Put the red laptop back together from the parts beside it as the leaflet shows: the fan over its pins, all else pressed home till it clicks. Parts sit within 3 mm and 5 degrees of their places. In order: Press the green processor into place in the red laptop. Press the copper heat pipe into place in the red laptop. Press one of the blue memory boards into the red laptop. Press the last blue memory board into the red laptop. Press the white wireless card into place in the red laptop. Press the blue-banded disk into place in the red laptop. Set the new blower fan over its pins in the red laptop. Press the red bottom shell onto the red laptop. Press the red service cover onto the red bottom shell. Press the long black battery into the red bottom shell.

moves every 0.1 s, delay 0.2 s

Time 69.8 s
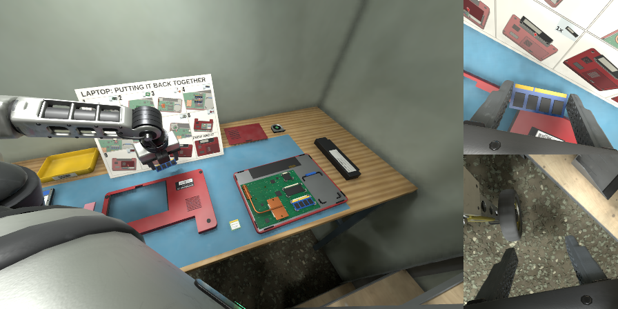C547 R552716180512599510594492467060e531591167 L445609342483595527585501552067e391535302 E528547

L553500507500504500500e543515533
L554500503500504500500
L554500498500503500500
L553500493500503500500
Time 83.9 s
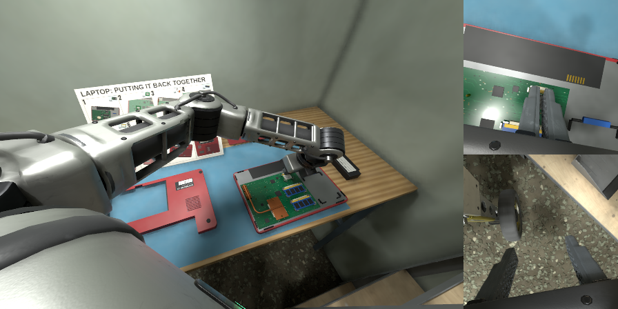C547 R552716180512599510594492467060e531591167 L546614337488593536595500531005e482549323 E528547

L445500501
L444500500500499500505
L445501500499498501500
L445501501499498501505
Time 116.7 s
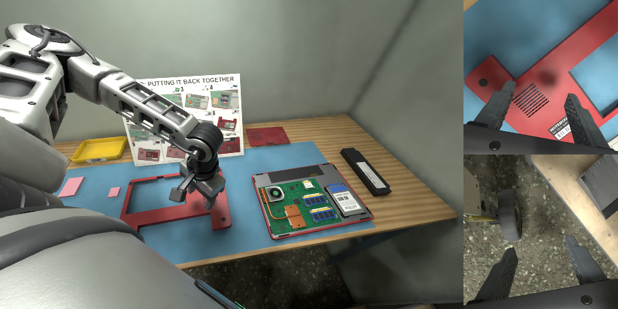C547 R552715180512599510594492467060e530591167 L476609307481598497427488568066e423525327 E528547

L485499498495517504500
L485500497495517504500e493505497
L486500497494517504500e492507497
L485500497494517504500e495503497
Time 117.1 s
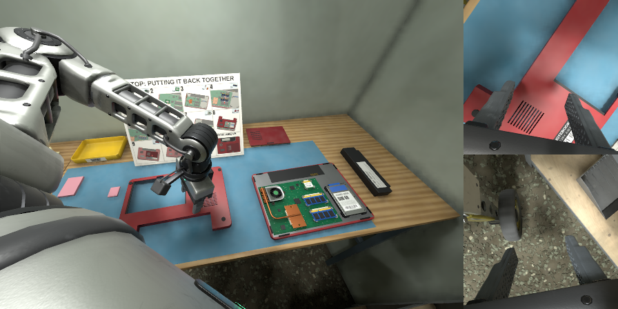C547 R552715180512599510594492467060e530591167 L469608306475597496449490585063e420525326 E528547

L485502497494517504500e495503497
L485509497495514503500e497504498
L486514498496511503500e497506499
L492510499497506502500
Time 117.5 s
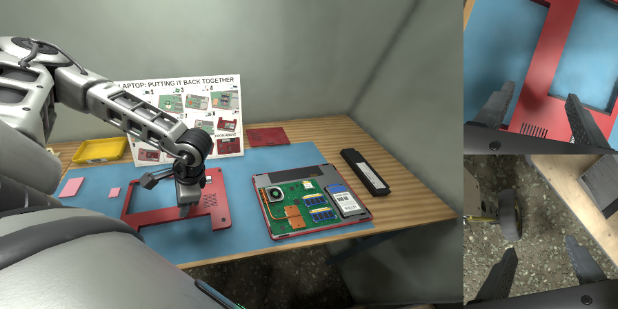C547 R552716180512599510594492467060e531591167 L463609305468594494473497596063e417528324 E528547

L497504499
hold
hold
L501512499500499500490e502509501
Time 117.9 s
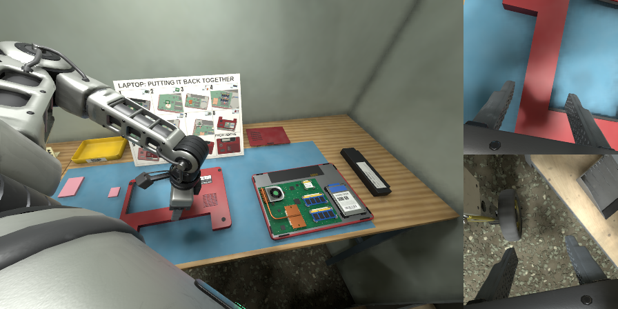C547 R552715180512599510594492467060e530591167 L459613304464593494483500599063e416530324 E528547

L502522498500498500500e504517502
L501520498
L500512500
L500506500
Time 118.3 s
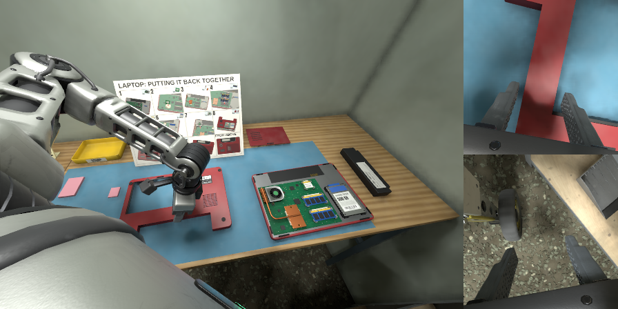C547 R552715180512599510594492467060e531591167 L460619303464593493481500598053e417534324 E528547

hold
hold
L500499500500500499477
hold
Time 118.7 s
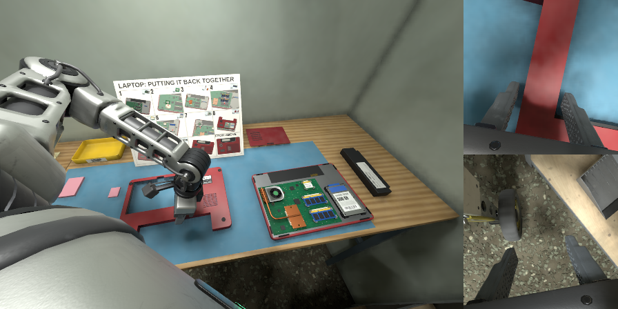C547 R552716180512599510594492467060e531591167 L459622303464593493481500598053e418536325 E528547

L500500500
hold
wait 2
L500486500
L500473500
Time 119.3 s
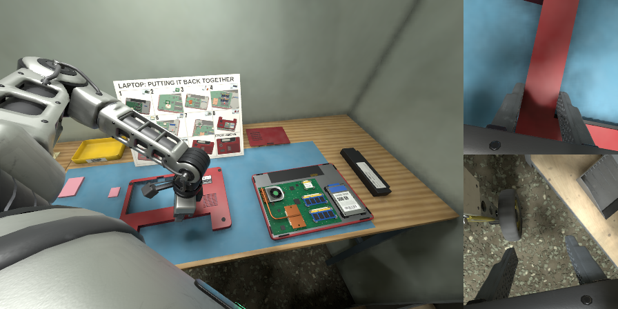C547 R552716180512599510594492467060e531591167 L459621303465593493481500598040e418535324 E528547

L500467500
L500469500
L500481501
L500494500
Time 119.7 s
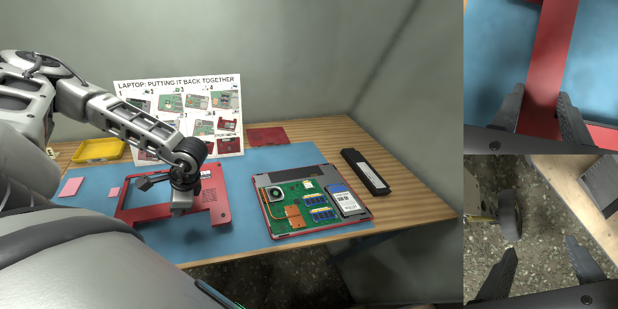C547 R552716180512599510594492467060e531591167 L459612303466594493481501598040e414532323 E528547

hold
hold
hold
L500500500501500501500
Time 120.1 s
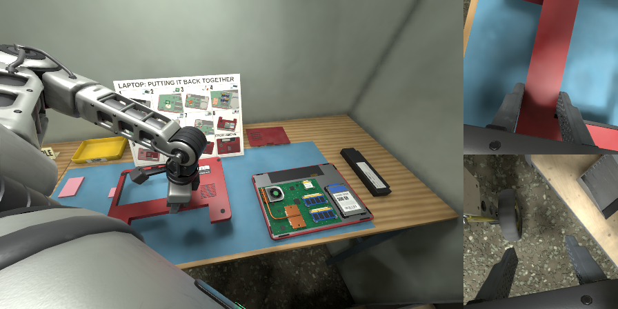C547 R552716180512599510594492467060e531591167 L459607303465593493481501598040e413530322 E528547

hold
hold
L508499501500496499500
L516497502500492499500
L525495504500487500500
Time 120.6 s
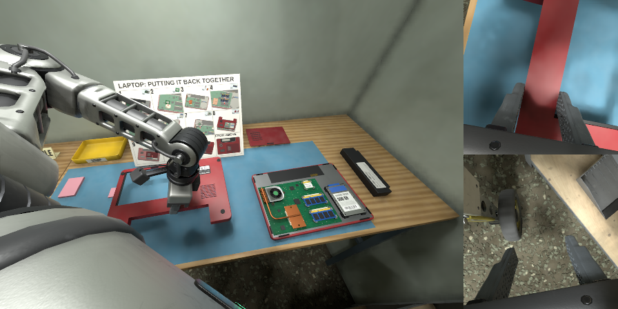C547 R552716180512599510594492467060e531591167 L459607303464593493481500598040e414530322 E528547

L530494505500484500500
L533494505500482500500
L533494505500482500500
L532495505501482500500e523498508
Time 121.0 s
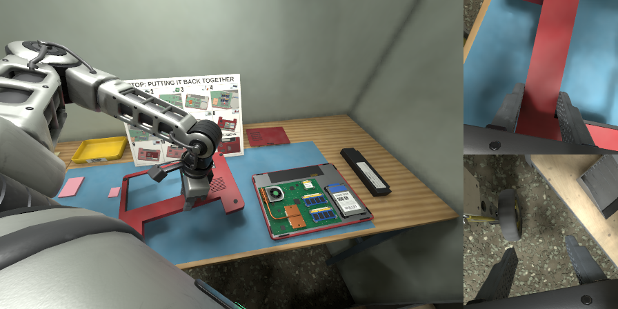C547 R552716180512599510594492467060e531591167 L469606305467593487464500593040e422529326 E528547

L531495506501482499500e522498506
L531496506500482499500e520499505
L530497506500482500500e519499505
L529497505500482500500
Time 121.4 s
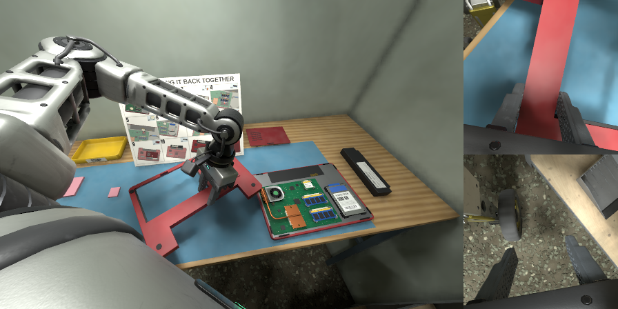C547 R552715180512599510594492467060e530591167 L483603307471593478439500579040e432529330 E528547

L529498505500482500500
L529499506501482500500
L528500506501483500500
L527500505500483499500
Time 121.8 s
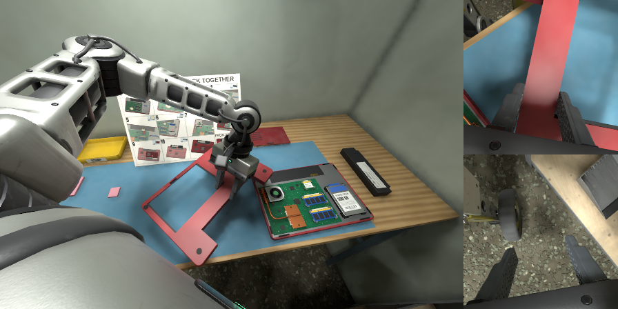C547 R552715180512599510594492467060e530591167 L497602309479593471419500559040e440529332 E528547

L526500506500482499500
L525499506500482500500
L526499506500482500500
L525500505500482500500
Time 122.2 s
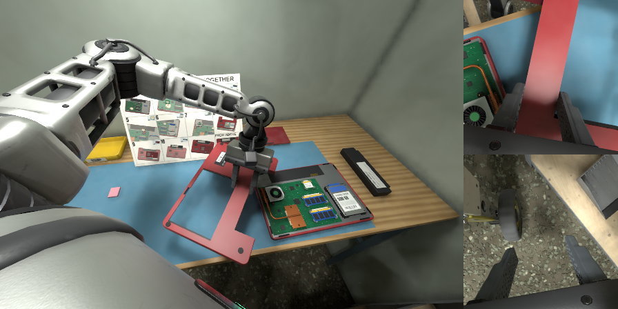C547 R552715180512599510594492467060e530591167 L509602312488593466406500535040e446531332 E528547

L524500505501482500500
L523499506501482500500e512498500
L523499506500482500500e511498500
L522499506500482500500e510498500
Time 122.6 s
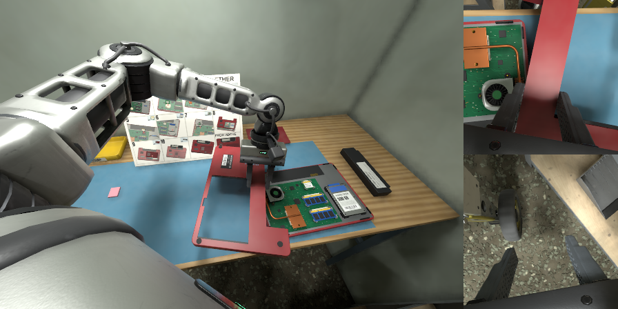C547 R552715180512599510594492467060e530591167 L520603314497593464400500508040e452532333 E528547

L521500505500482500500
L520500505500482500500
L520500505500483500500
L519500505500482500500
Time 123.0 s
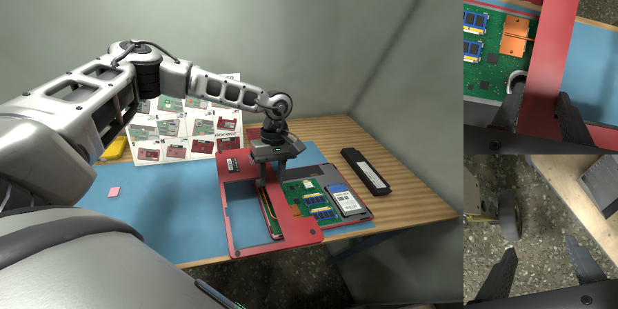C547 R553715180512599510594492467060e530591167 L529602316507593465402500480040e456531333 E528547

L518500505500482500500
L518500505500482500500
L517500505500482500500
L516501505500482500500
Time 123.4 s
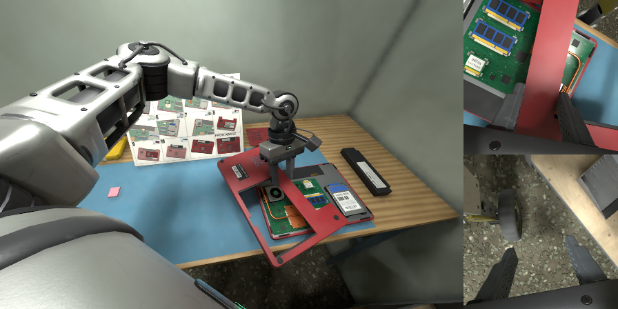C547 R552715180512599510594492467060e530591167 L538603319516593468411500454040e460531332 E528547

L515501505500482500500
L514501505500483500500
L513501505500483500500
L513502505500482500500
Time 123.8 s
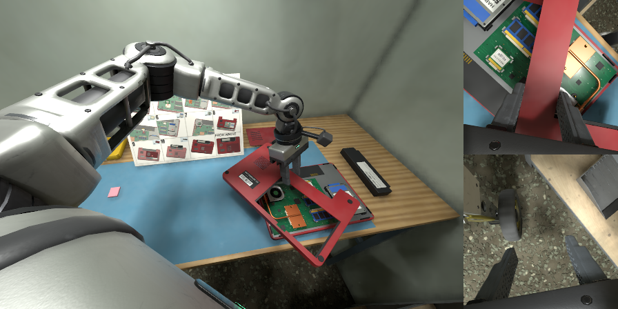C547 R552715180512599510594492467060e530591167 L545603321525593474428500431040e463531332 E528547

L512502504500482500500
L510502504500482500500
L509501504500482500500e506493499
L509501505500482500500e509490498
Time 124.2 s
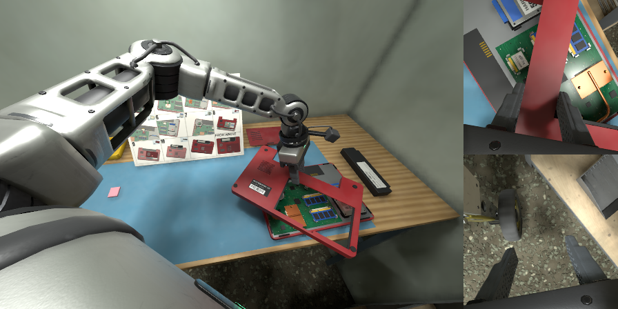C547 R552715180512599510594492467060e530591167 L551604323531593482449500414040e465530331 E528547

L508502504500482500500e509492498
L507503503500482500500
L506502504500482500500
L505502504500482500500
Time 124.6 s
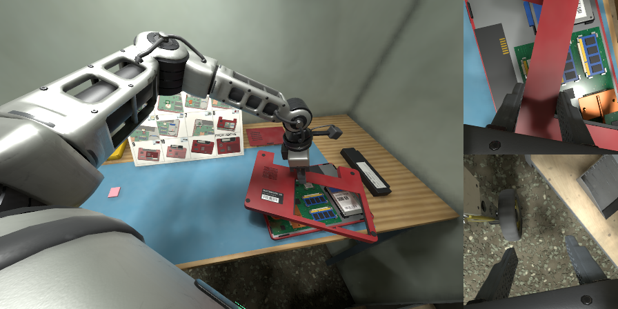C547 R552715180512599510594492467060e530591167 L555605325535593491475500403040e469527331 E528547

L504502503500482500500
L502503502500482500500
L501504502499484500500
L501509502499490500500
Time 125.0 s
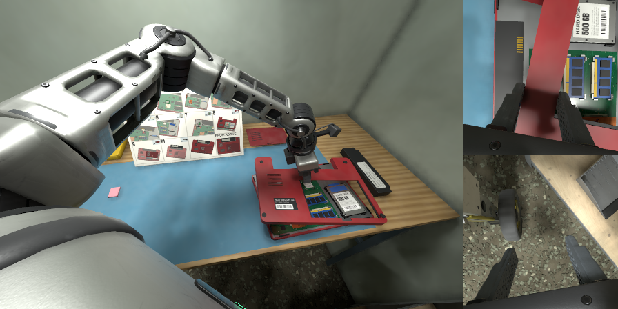C547 R552715180512599510594492467060e530591167 L557607326536593501502501400040e472525330 E528547

L500514501
L499513500
L499508500
L500503500
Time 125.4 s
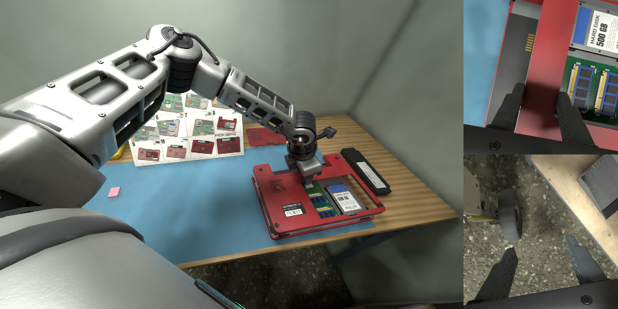C547 R552715180512599510594492467060e530591167 L558610327535593507518500402040e475526329 E528547

hold
hold
hold
L500503498
L500506498
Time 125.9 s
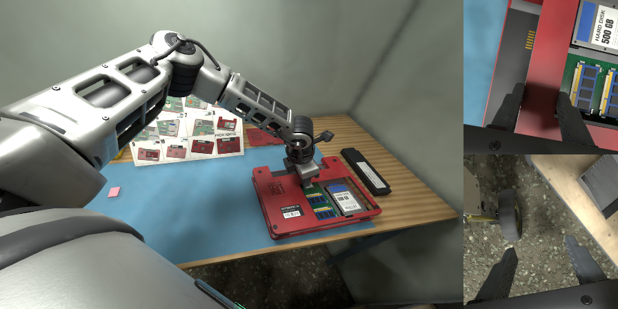C547 R552715180512599510594492467060e530591167 L558613327535593507518500402040e475527329 E528547

L500507499
L500506499
L500506499
L500506500
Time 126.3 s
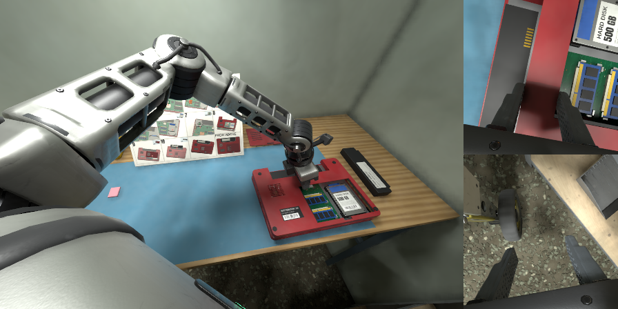C547 R552715180512599510594492467060e530591167 L558615327535593506518500402040e475529329 E528547

L500506500
L500505500
L500503499
L500503499
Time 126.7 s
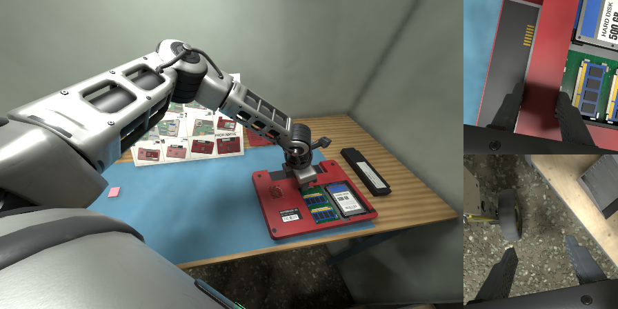C547 R552715180512599510594492467060e530591167 L558618327535593507518500402040e476530329 E528547

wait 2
L500505499
L500508499
L500510499
L500512500
hold
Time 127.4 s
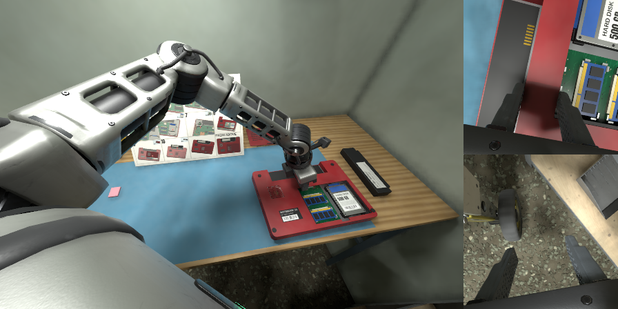C547 R553715180512599511594492467060e531591167 L558618327535593507518500402040e476531329 E528547

hold
L500507500
L500503499500500501514
L500502499500500501511
L501501500500500500500
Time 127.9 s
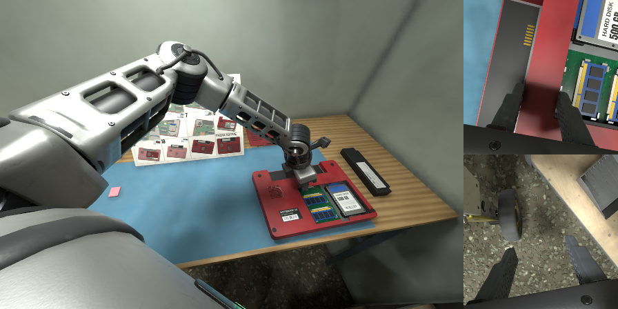C547 R553715180512599511594492467060e531591167 L558618327536593507518500402040e476531329 E528547

hold
hold
hold
L500493500e500492500
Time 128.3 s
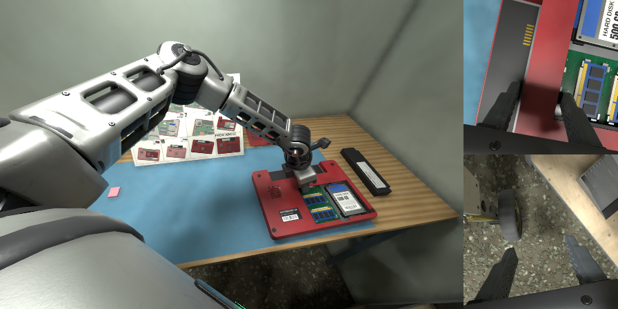C547 R553715180512599510594492467060e530591167 L558618327535593507518500402051e476531329 E528547

L498485500
L492478500500498500500
L483476501499495501500
L469484502499489502500
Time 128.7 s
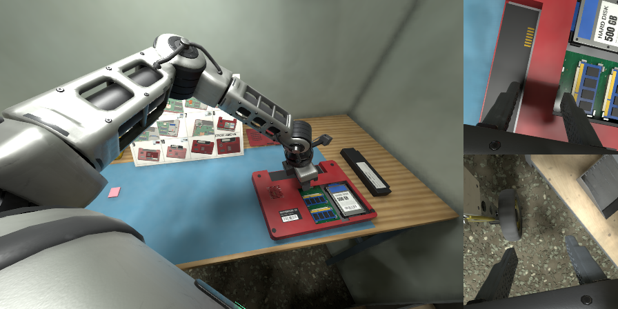C547 R552716180512599510594492467060e530591167 L557615327535593507519500402051e476528329 E528547

L456494502499484502500
L450499503499483502500
L450499503499483501500e462491503
L450500502499482501500
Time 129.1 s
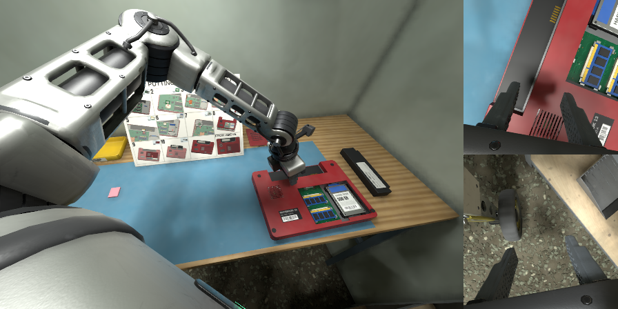C547 R552716180512599510594492467060e531591167 L542609328532594512536500407051e465521331 E528547

L450500502499482501500e455505500
L450499503500482501500e454507497
L450499503500482501500e453509494
L451499503500482501500e452510491
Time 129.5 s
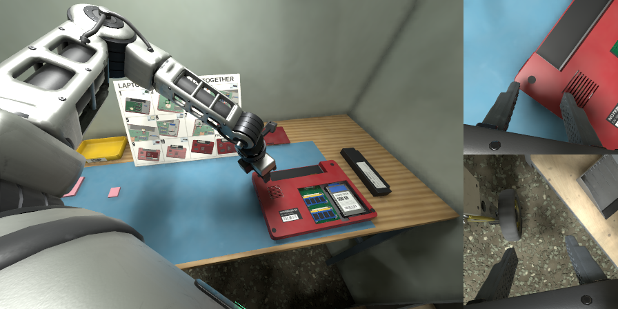C547 R552715180512599510594492467060e530591167 L520608329527595519560499420051e447520332 E528547

L450500503500483500500e449515485
L450500503501483500500e449513481
L450499502501482500500e451512476
L451498502501482499500e453513471
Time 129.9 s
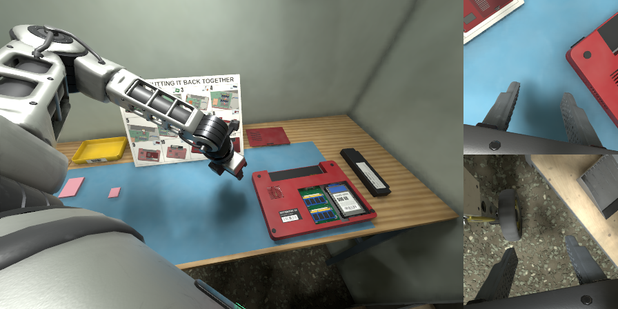C547 R552716180512599510594492467060e531591167 L498608330521594526579499439051e425525327 E528547

L454499502501484499500
L471500502501490500500
L490501500
hold
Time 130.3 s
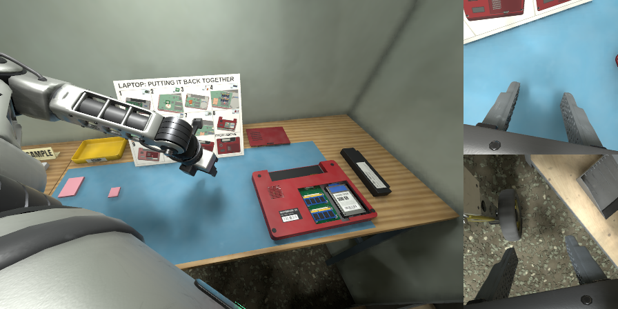C547 R553715180512599510594492467060e531591167 L478607331515594532592499460051e404530315 E528547

hold
hold
B500500495
B500500486
